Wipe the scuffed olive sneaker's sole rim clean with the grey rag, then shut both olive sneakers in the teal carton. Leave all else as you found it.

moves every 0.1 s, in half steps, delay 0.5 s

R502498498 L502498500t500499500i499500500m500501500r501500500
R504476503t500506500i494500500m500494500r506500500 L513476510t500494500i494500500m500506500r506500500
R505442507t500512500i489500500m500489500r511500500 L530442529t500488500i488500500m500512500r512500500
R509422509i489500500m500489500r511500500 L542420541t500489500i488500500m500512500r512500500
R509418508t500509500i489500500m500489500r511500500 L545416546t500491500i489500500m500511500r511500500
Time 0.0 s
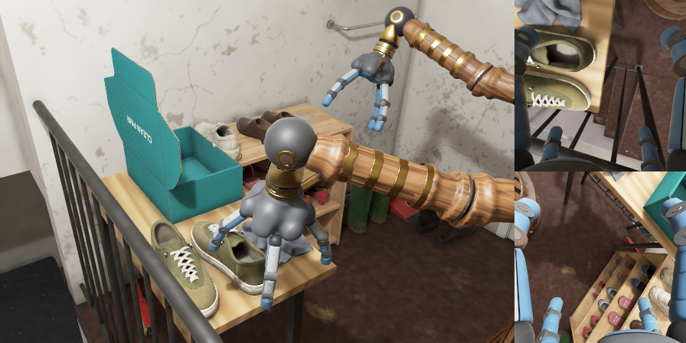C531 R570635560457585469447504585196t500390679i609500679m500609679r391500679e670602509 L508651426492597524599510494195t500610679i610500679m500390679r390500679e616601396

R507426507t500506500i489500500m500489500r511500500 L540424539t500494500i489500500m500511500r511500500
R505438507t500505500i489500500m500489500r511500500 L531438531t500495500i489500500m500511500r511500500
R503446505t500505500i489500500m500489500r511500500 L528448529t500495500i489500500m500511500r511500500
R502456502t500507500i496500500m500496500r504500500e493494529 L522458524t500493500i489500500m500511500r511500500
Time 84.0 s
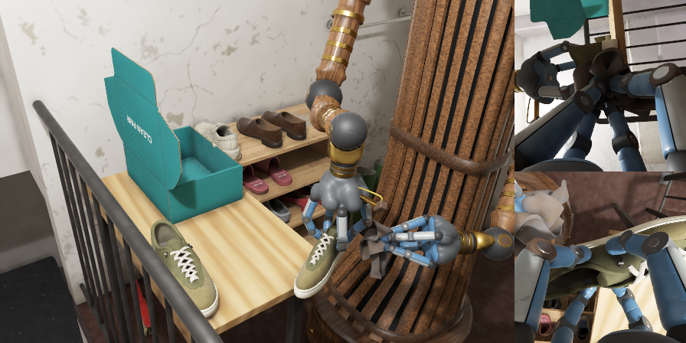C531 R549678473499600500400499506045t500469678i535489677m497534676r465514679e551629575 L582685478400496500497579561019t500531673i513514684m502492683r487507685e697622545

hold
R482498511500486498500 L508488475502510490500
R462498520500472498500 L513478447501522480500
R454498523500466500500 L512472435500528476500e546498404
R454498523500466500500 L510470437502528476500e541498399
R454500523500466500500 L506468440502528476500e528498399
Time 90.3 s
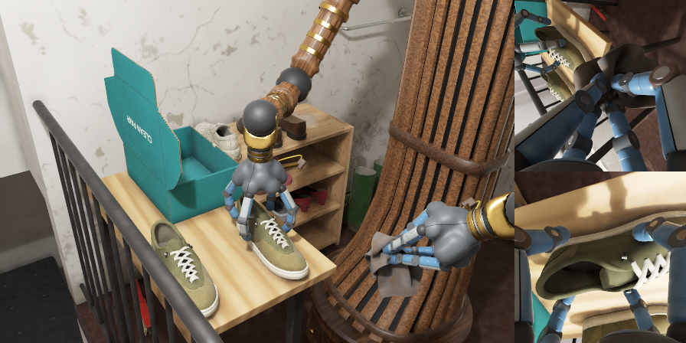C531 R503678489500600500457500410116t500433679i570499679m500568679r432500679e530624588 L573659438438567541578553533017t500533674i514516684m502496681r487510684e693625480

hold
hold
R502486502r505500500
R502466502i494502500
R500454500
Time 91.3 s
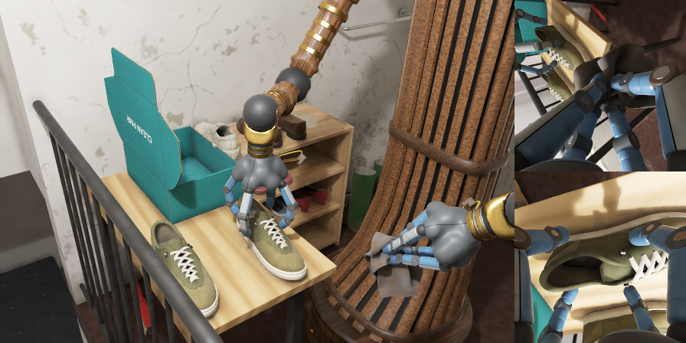C531 R503672489500600500457500410116t500433679i564501678m500568679r436500679e529624588 L573659438438567541578553533017t500533674i514516684m502496681r487510684e693625480

R502490498487522482500
R501490496485524481500r499500500
R501490494484524483500
R503492494484524483500
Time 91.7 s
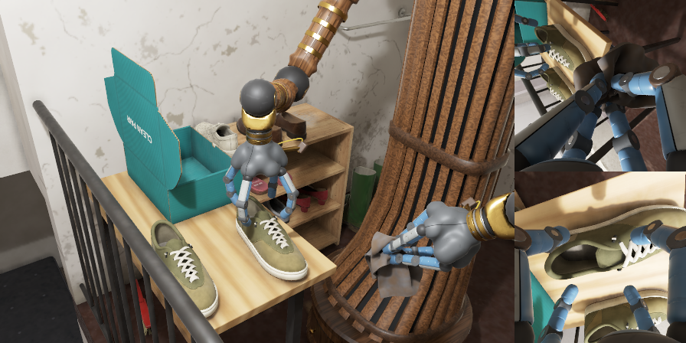C531 R504665487504600495450498413116t500433679i567500678m500568679r434500679e529623587 L573659438438567541578553533017t500533674i514516684m502496681r487510684e693625480

R505492493485524481500
R505492495485522481500
R503492492482522483500
R503492494484524483500
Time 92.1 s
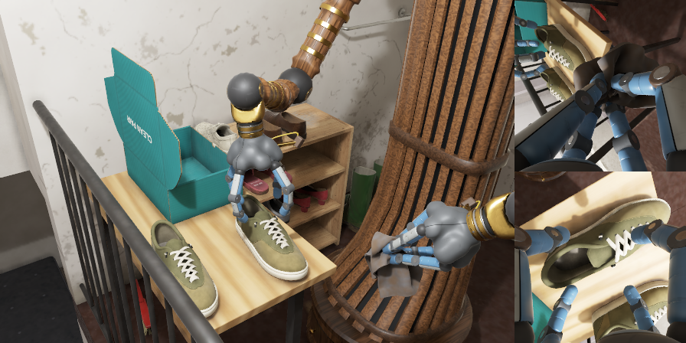C531 R505663485516597483435497424116t500433679i567500678m500568679r433500679e532626589 L573659438438567541578553533017t500533674i514516684m502496681r487510684e693625480

R503494496488518488500
hold
hold
R502500502500500500500
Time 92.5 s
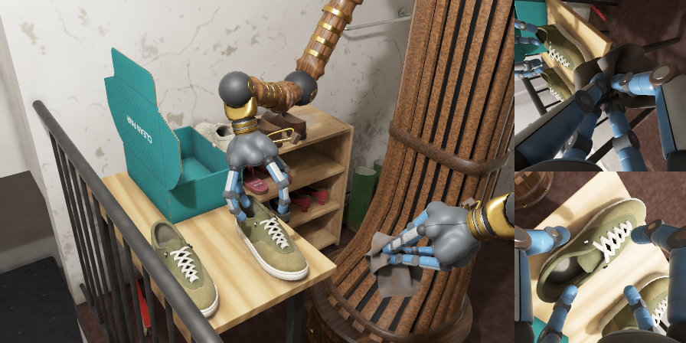C531 R506661483524592468423498437116t500433679i567500678m500568679r433500679e537629592 L573659438438567541578553533017t500533674i514516684m502496681r487510684e693625480

hold
R502504502500502500500t500504500i497500500m500497500r503500500
R506528503500510500500t500505500i495500500m500495500r505500500e513508510
R508550503500514500500t500505500
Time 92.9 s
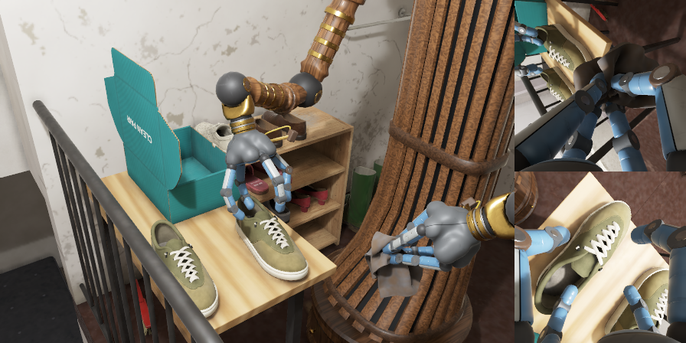C531 R506661482526588461418500443116t500433679i567500678m500568679r433500679e539630594 L573659438438567541578553533017t500533674i514516684m502496681r487510684e693625480

R507552505500510500500t500505500i495500500m500495500r505500500
R503542505t500505500i495500500m500495500r505500500
R502540502t500505500m500495500r505500500
R500536502t500506500i495500500m500495500r505500500
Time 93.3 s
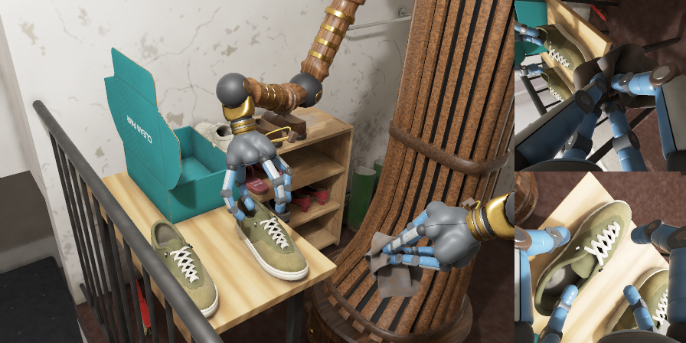C531 R506663481525588461416500446111t500436679i565500678m500566679r435500679e541631595 L573659438438567541578553533017t500533674i514516684m502496681r487510684e693625480

R499524504t500506500i495500500m500495500r505500500
Rt500506500m500495500r505500500
R499498504t500506500i501500500m500495500r505500500
Rt500506500m500495500r505500500
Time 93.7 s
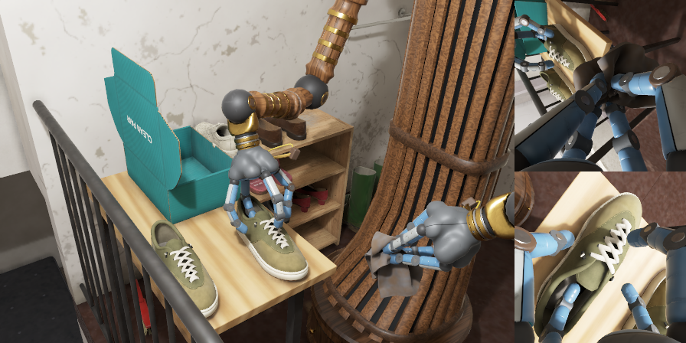C531 R507674481523589460414500450100t500442679i560500679m500561679r442500679e545633596 L573659438438567541578553533017t500533674i514516684m502496681r487510684e693625480

Rt500506500m500495500r505500500
Rt500506500m500495500r505500500
Rt500506500m500495500r505500500
Rt500506500m500495500r505500500
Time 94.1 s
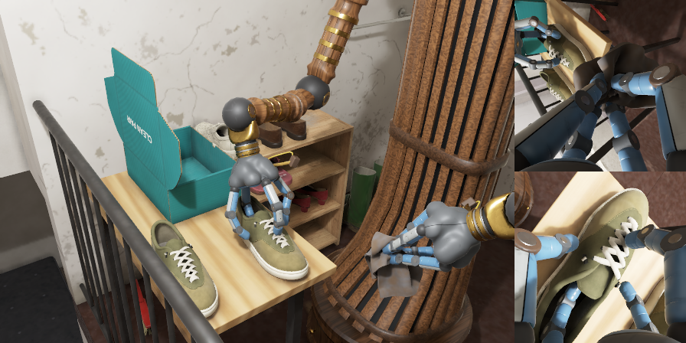C531 R507677482523589460414500450087t500449679i558500679m500555679r447500679e546633597 L573659438438567541578553533017t500533674i514516684m502496681r487510684e693625480

Rt500500499m500495500r505500500
Rt500499499m500495500r505500500
Rm500495500r505500500
Rm500495500r505500500
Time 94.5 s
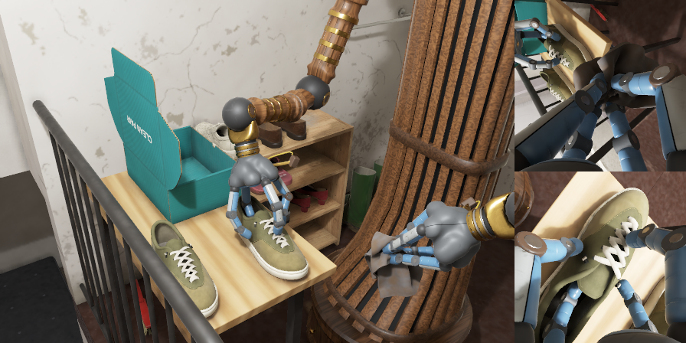C531 R507677482523589460414500450075t500455679i559500679m500550679r452500679e546633597 L573659438438567541578553533017t500533674i514516684m502496681r487510684e693625480

Rm500501500r505500500
Rm500501500r505500500
Rr505500500
Rr505500500
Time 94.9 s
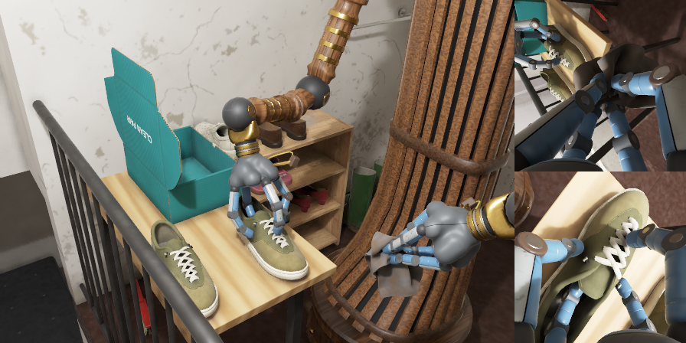C531 R507677482523589460414500450070t500455679i559500679m500544679r459500679e546633597 L573659438438567541578553533017t500533674i514516684m502496681r487510684e693625480

Rr505500500
Rr505500500
Rr505500500
Rr505500500
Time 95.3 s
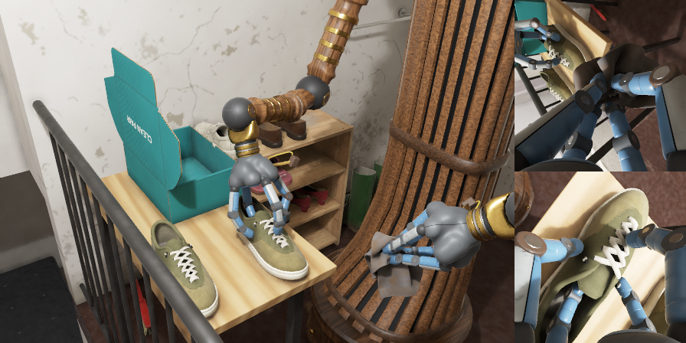C531 R507677482523589460414500450070t500455679i559500679m500545679r464500679e546633597 L573659438438567541578553533017t500533674i514516684m502496681r487510684e693625480

Rr505500500
Rr505500500
Rr505500500
Rr505500500
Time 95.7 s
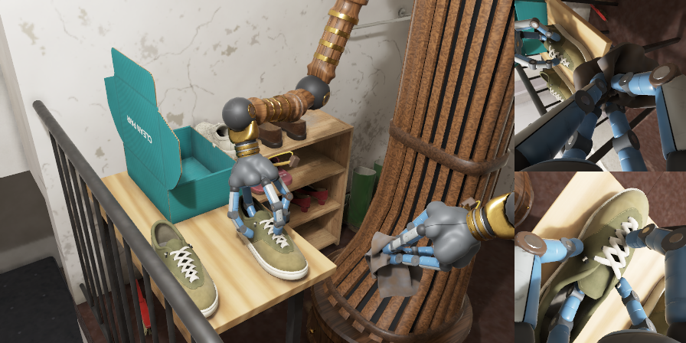C531 R507677482523589460414500450070t500455679i559500679m500545679r470500679e546633597 L573659438438567541578553533017t500533674i514516684m502496681r487510684e693625480

Rr506500500
Rr506500500
Rr506500499
Rr506500499
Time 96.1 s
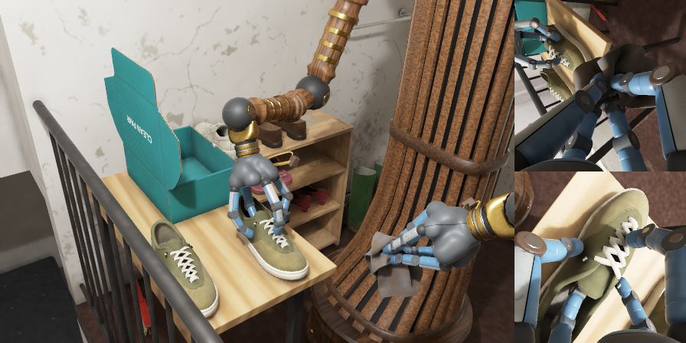C531 R507677482523589460414500450070t500455679i559500679m500545679r475500679e546633597 L573659438438567541578553533017t500533674i514516684m502496681r487510684e693625480

Rr506500500
hold
Rr505500500
Rr506500499
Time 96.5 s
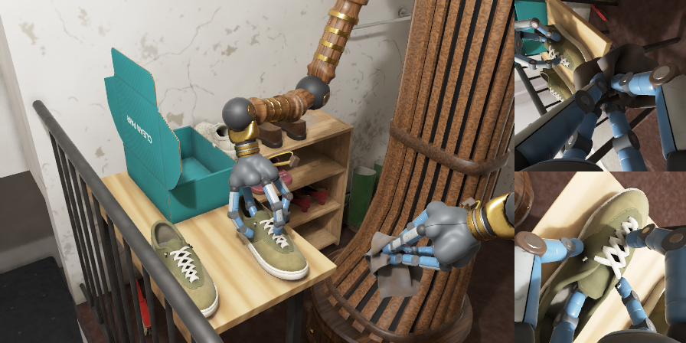C531 R507677482523589460414500450070t500455679i559500679m500545679r482500679e546633597 L573659438438567541578553533017t500533674i514516684m502496681r487510684e693625480

Rr506500499
Rm500498499r502500499
Rt500510497i484500497m500483494r514500491
Rt500520492i469500491m500470487r525500481
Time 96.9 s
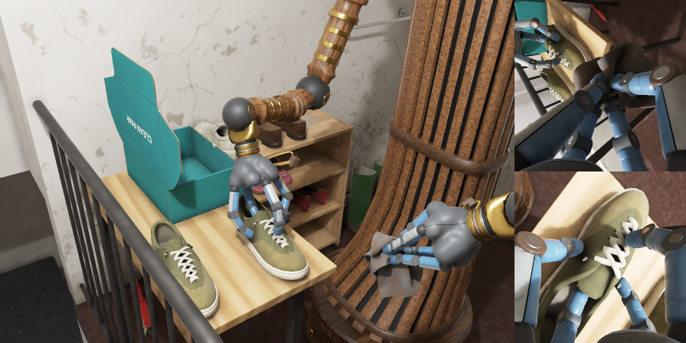C531 R507677482523589460414500450070t500455679i559500679m500545679r487500679e546633597 L573659438438567541578553533017t500533674i514516684m502496681r487510684e693625480

Rt500526488i461500486m500462481r531500474
Rm500464482r528500477
Rt500524489i465500487m500466483r526500479
R499494504502502500500m498468484
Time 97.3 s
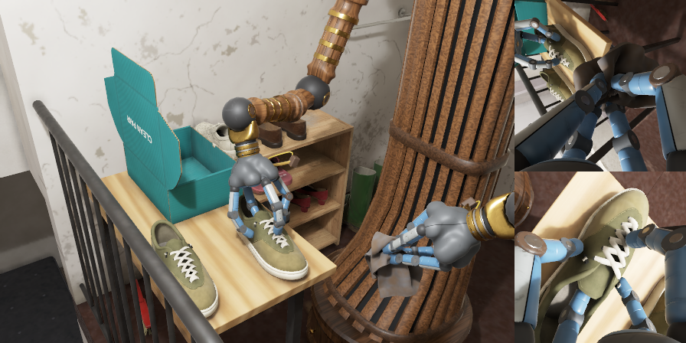C531 R507677482523589460414500450068t500456678i558500678m500543679r494500677e546633597 L573659438438567541578553533017t500533674i514516684m502496681r487510684e693625480

R499476504500502500500i468501488m497470485r524500481
R499454504498500500500i471501490r523499482
R499436504498500498500i476500491
R500422502498500498500i481498493
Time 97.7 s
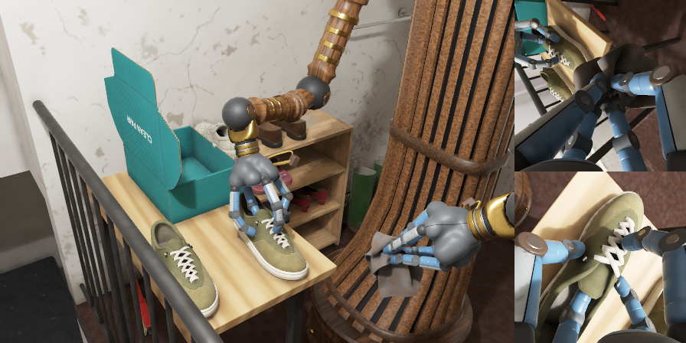C531 R507676481524588458414500449059t500459677i552499677m502538677r499500674e546634597 L573659438438567541578553533017t500533674i514516684m502496681r487510684e693625480

R502416502
R499414504498500498500
R495414507496500497500t500521490i485497494m498476487r522497482
R488420514494498497500
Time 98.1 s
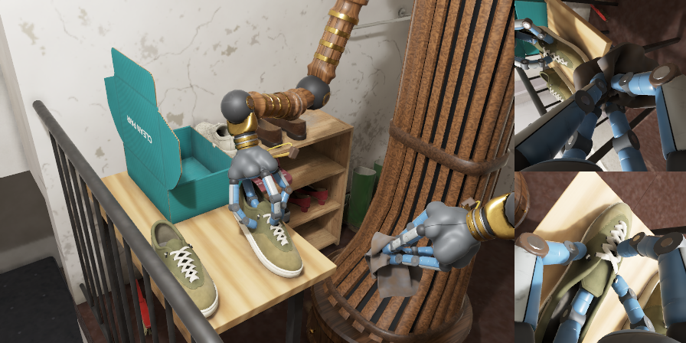C531 R507670482525586456413500450053t500462676i543501675m500534676r500501673e546634597 L573659438438567541578553533017t500533674i514516684m502496681r487510684e693625480

R480432525i486496494m497478488r522496482e467486503
R470448536496498499500e472488510
R458462544496498501500m496480489e480494513
R451476551495498503500e485498518
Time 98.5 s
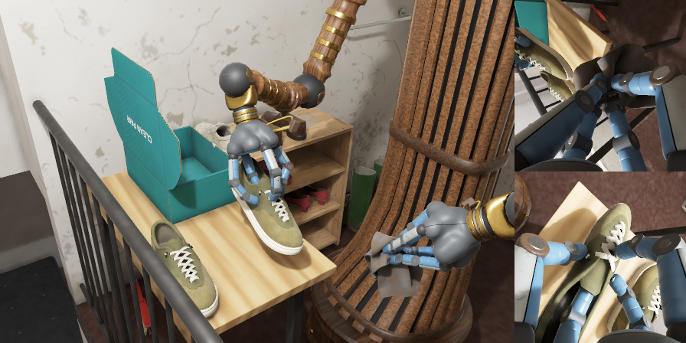C531 R507652482526586455413500451049t500462676i540502675m500531675r500501673e542632595 L573659438438567541578553533017t500533674i514516684m502496681r487510684e693625480

R444486560497498506500i487495495m495481490r523496481
R437494567497498506500
R434498568497498506500t499521490i489495496m494482490r524495480
R434498570497498506500 L485494516497496495500
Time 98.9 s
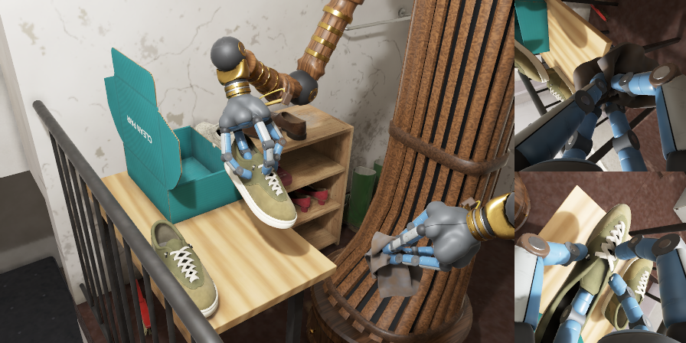C531 R500638489526584452414498449047t500463676i539501674m500529674r500501673e536629597 L573659438438567541578553533017t500533674i514516684m502496681r487510684e693625480

R434498570497498506500t499521489i490494496r525495478 L455486541492488485500
R434498570497498506500 L431478562488480474500
R434498570497498506500t499521489i491494496m493483491r526495477 L422474569486478471500
R434498568497498506500 L422476569488478474500
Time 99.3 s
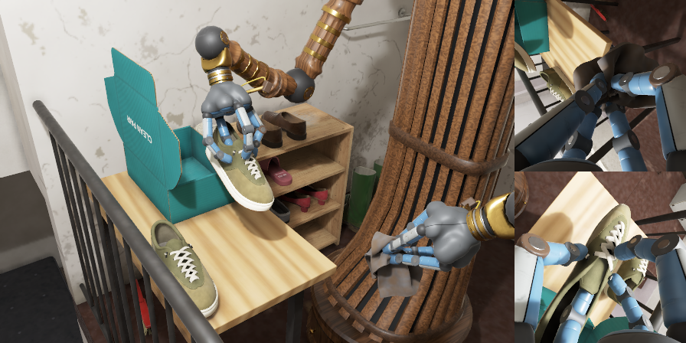C531 R487637502523584450415493448046t500463676i538501674m500529674r499501674e534629602 L573659438438567541578553533017t500533674i514516684m502496681r487510684e693625480

R434498568497498506500t499521489i492493497m493484491r528494475 L422480567488478474500
R436498569497498506500e475488528 L422482567488478476500
R439498567497498506500e475486530 L425486565489482478500
R439498567497498506500t499521490i494493498m492485492r528494476 L425490563492488485500
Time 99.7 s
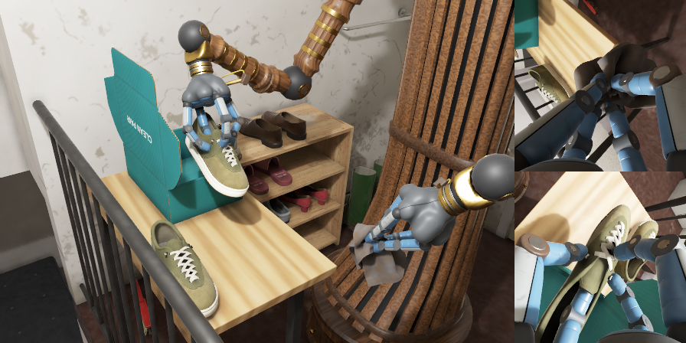C531 R473637517521583449416488447046t500464675i538501674m500529674r499501674e532629608 L560656448445578528581543540017t500533674i514517684m502496681r487510685e687627479

R437496567497498506500 L425496563
R436496569497500506500t499521490r528494475 L426504559498498498500e407522560
R439496567497500508500t499521489i495492498m491485492 L428510555
R448496557t499521489m491486492 L437518553
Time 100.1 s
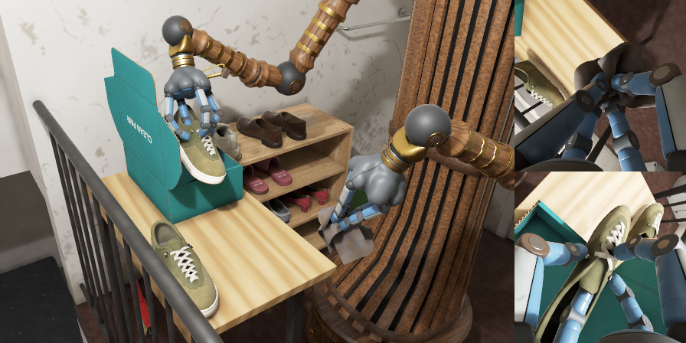C531 R458638532519583447418484446046t500464675i537501674m500529674r499501674e527627613 L544653462457589514581532549017t500533674i513517684m503496681r487509685e665634481

R473496532499500504500t499521490i496492499m491486493r528493476 L448528546e444508582
R495496507t499521490r527493477 L460538536e469504554
Rt498521490m491486493 L474546526e495502515
Rt498521489i496493499m490487493r528493476 L483552519e511500492
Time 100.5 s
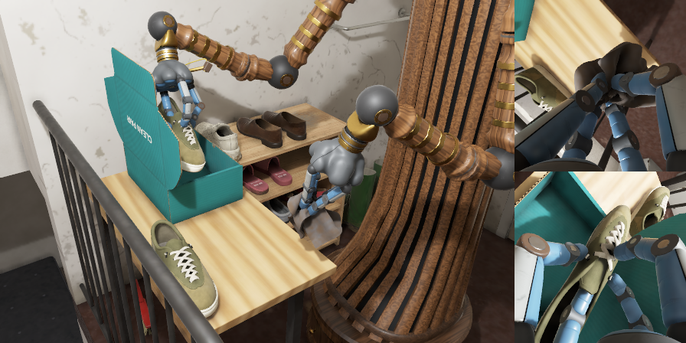C531 R444638546516582445419479445046t500464675i538501674m500529674r499501674e522623619 L527654475459591512581529551017t500533674i513517684m503496681r487509685e644639494

Rt498521489i497493499 L487558516
Rt498521489r528492475 L489562517
Rt498521489 L491564517
Rt498521489m490487493 L494556513
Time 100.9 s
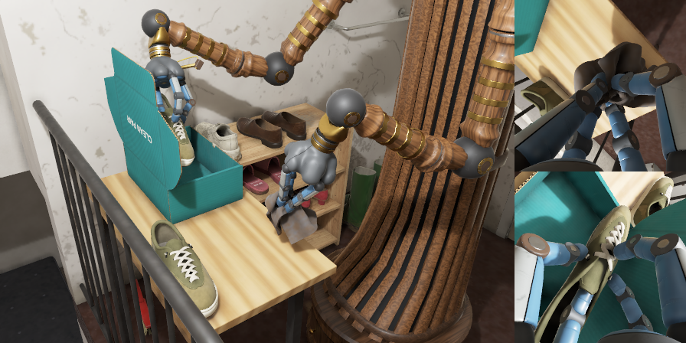C531 R440638551515582444419478445046t500464675i538500674m499529674r498501674e520622620 L518660483459591512581530551017t500533674i513517684m503496681r487509685e637640505

Rt498521489r529492473 L499532506
Rt498521490r530492473
Rt498521489r529491474
Rt498521490m490488494r527491476
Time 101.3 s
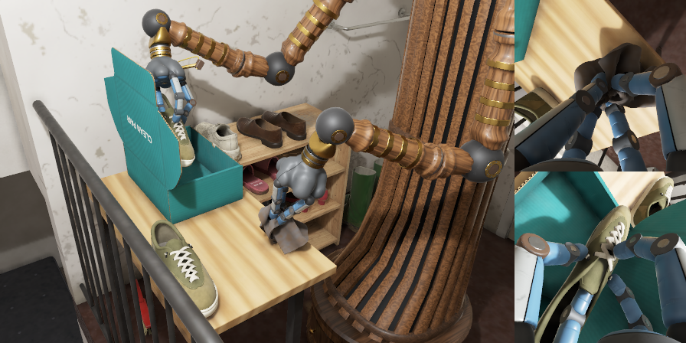C531 R440638550515582445419478445046t500464675i539499674m499529674r498501674e520622620 L514675488460591511581530551017t500533674i513517684m503496681r487509685e641640499

Rt498520490r526491478
Rt498520490r528491475 L504500499
R504496499t498522489r530491473 L505500497
R505496497t498522489i496497499r531490472 L505500495
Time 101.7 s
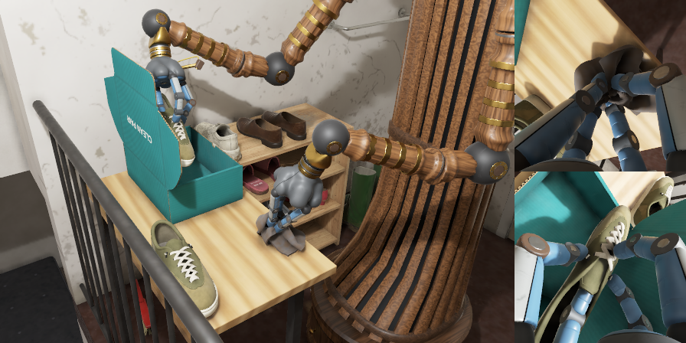C531 R440638550515582445419478445046t500464675i539499674m499529674r499501674e520622620 L514679488459591511581530551017t500533674i513517684m503496681r487509685e643640498

Rt498521489r530490473 L505498497
Rt498520490
Rt498521490m491488494r529489474 L504498501498498500500
Rt498521490i496498499
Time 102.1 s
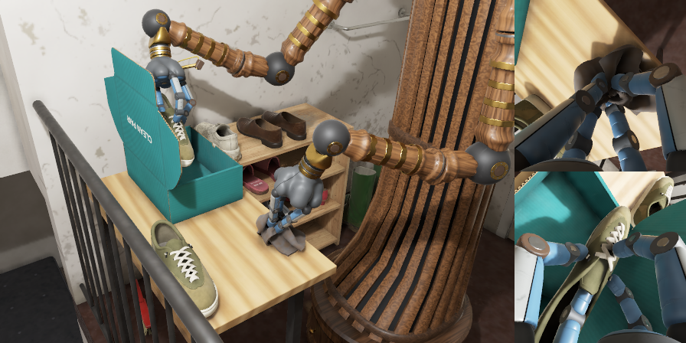C531 R440638550515582445419478445046t500464675i539497675m498529674r498500674e520622620 L514679488459591512581530551017t500533674i513517684m503496681r487509685e643640497

R500514498500492500500t498521490 L500504498500500500500t500491495i452486468m497538472r548491467
R493550495500480500500t498521490r530489473 L493514493t500509501i483486489m497505493r516491489
R491566492498478500500t498521490r531489472 L489520490t500531505i521486499m497468502r478491498
R493558495498488502500t498522489r531490471 L487522490t500538505i559486497m498438499r440491496
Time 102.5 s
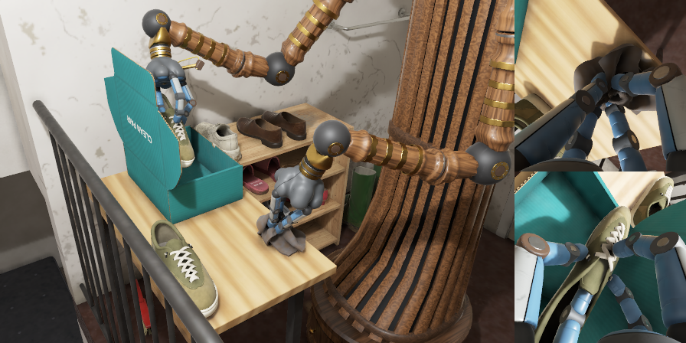C531 R440638550515582445419478445046t500464675i539497675m498530674r498500674e520622620 L514679488459591511581530551017t500533674i513517684m503496681r487509685e643640497

R497548495500496502500t498522489r531490470 L491516492t500532503i560486494m498437495r440494491
R501548496t498522489r530490471 Lt500517500i546491492m499456494r454498492
R500546498t498521490m492488494r528490475 Lt500511500i520496495m500478496r481500495
R500544498t498520490r526489477 Lt500509500i505499500m500492500r495501500
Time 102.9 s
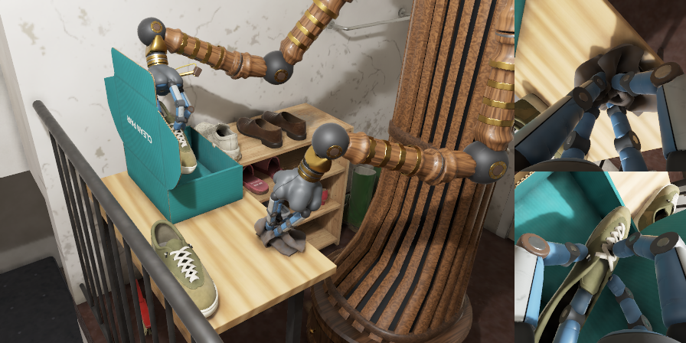C531 R439648549522581446426478437046t500464675i539497675m497530674r499499674e518621620 L512682486459591511580530551033t500542676i515514683m502489682r483505684e641640500

R500542498502502502500t498520490r527490476 Lm500497501r501501502
R500542498504502503500t498521490r529490474 Lm500500501
R500536498503502505500t498522489r531491471 Lt500502501i498501501m500503501r503500501
R502530498503502505500t498522489r532491470 L504502501t500494500i491501500m500509500r509500500
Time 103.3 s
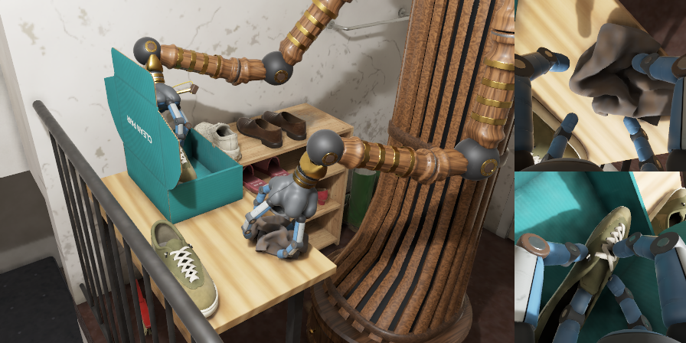C531 R438659548523581447427478435046t500464675i539498675m497530674r498499674e519622619 L511684485459591511581530551121t500571678i572499677m500430677r426499677e639640503

R502524500505502507500t498522489r531491471 Lt500489500i485500499m500516499r515500499
R502522500505502507500t498521489i496498498r529490473 Lt500488499i484500498m500516498r515500499
R502518498505502505500t498520490m493488494r531491471 Lt500491500m500510499
Rt498520490i494498498r530491472 Lt500493500i494500500m500505500r506500500
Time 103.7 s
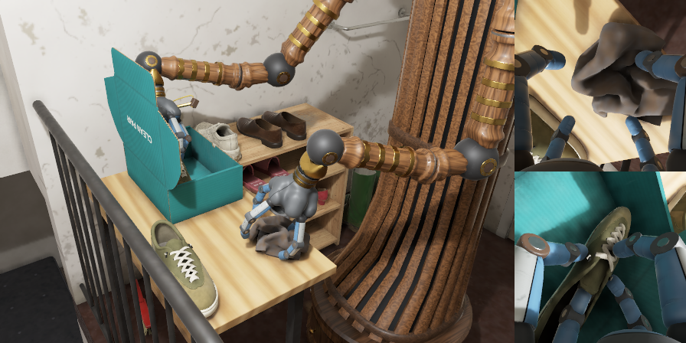C531 R437669548521583448427478435046t500464675i539498675m497530674r499499674e521623618 L511684485460591511581529551127t500574678i573500679m500428679r427500678e638640503

R504502499t498520490
Rt498520490r531491472 Li499500501
Rt498520490i495498499 Lt500498500
Rt498520490 Lr500500501
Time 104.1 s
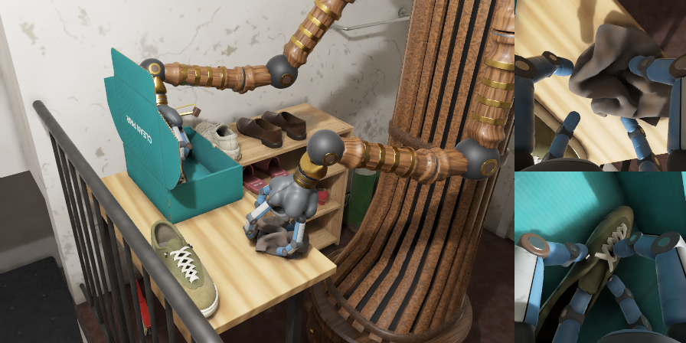C531 R437674548518584450427477435047t500464675i540498675m497530674r498499674e523624618 L511684486460591511581530551101t500563678i558500678m500443678r441500678e639640503

Rt498520490 Lr499500501
Rt498521490 Lm500500501
Rt498521490r531490472
R502500498t499511495i498499499m496494497r517497487 Li501500500
Rt500499500i500499500m500499500r501500500
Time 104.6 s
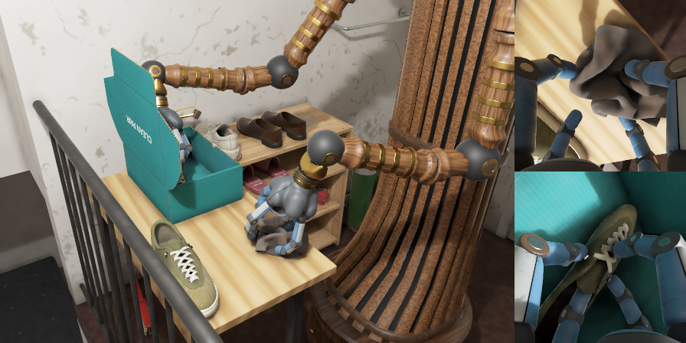C531 R437675548518585450427477436048t500463675i540498674m497530674r496499675e523624618 L511684486459591511580530551092t500557678i555500678m500445678r444500679e639640502

Ri501500500m500501500r500500499
Rt500498500i502500500m500502500r500499499
Rt500499500i503500501m500502500r501499498
Rt500498500i504500501m500503500r501499498
Rt500489501i512501502m502513502r489500498 Lt500500501
Rt500481502i516502503m504521503r475501499
Rt500483503i514502503m504524504r467502498
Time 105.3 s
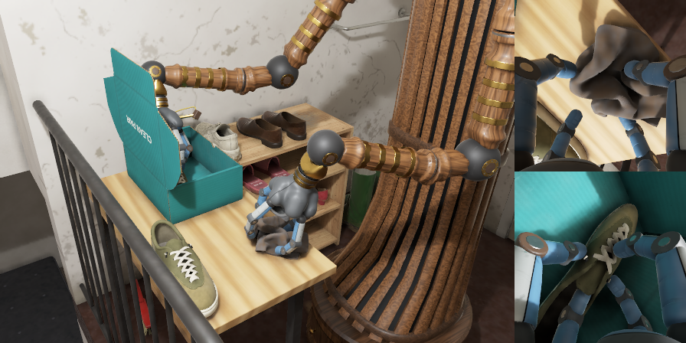C531 R437676548518585451427477435051t500461676i540497674m496531675r492499678e523624618 L511684486459591511580530551092t500557678i556500678m500445679r444500679e639640502

Rt500493502m504521503r464502497 Lt500499500
Rt500502501i502501501m503515502r476501500 Li499500501
Rt500505500i498500501r488500502
Rt500505500i497500501m500504500r498500503
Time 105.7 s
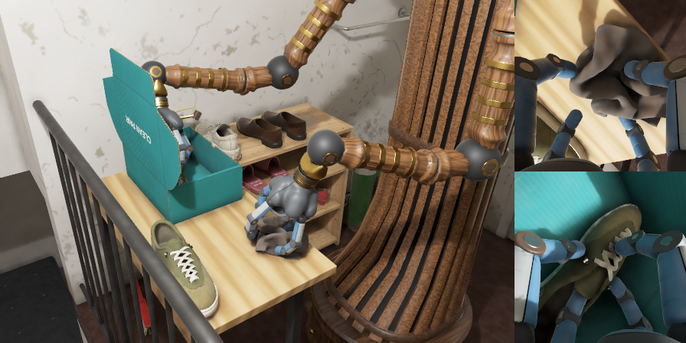C531 R437676548517585451427477435065t500454676i547498676m497538676r484498678e523624617 L511684486459591511580530551092t500557679i556500678m500445679r444500679e639640502

Ri496500500m499500500 Li499500500m500501500r501500500
Ri496500500m499498500 Lt500499500
Rm499496500
Rm499495500
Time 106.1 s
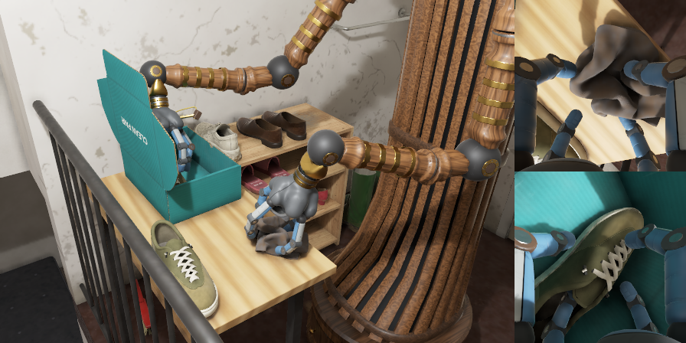C531 R437675548517585451427477435098t500443679i558500678m502561679r447500676e524624618 L511684486459591511580530551091t500556679i556500679m500445679r444500679e639640503

Rm499494499 Lt500499500
Rm499494499 Li499500500m500501500r501500500
Rm499495499
Rm499496500 L504486499
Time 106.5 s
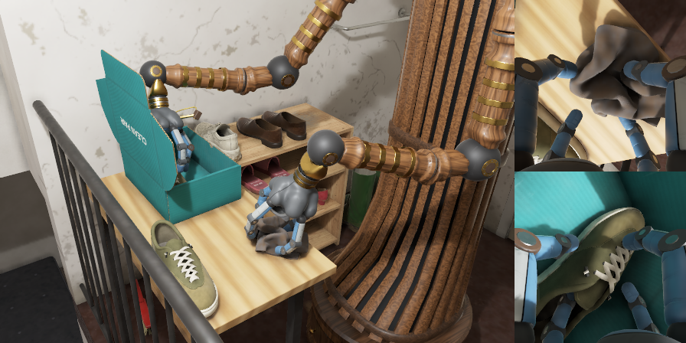C531 R437675548517585451427477435094t500447679i553500679m501561679r447500678e524624618 L511684486459591511580530551090t500556679i555500679m500446679r445500679e639640503

Rm499498500 L509462497
L512446498t500499500
Rm500501500 L514442498t500502500i503500500m500497500r498500500
L513444496t500508500i508500500m500491500r492500500
